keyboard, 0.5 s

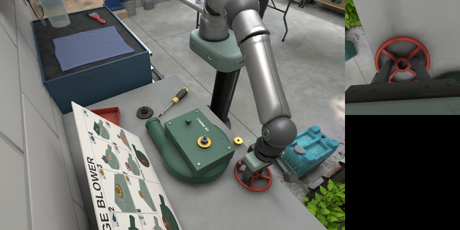R 256 615 296, 1 100 0, -91 0 -43, 50. Camera 629, -1 74 67, 100 2 0

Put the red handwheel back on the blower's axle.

> r9 x49
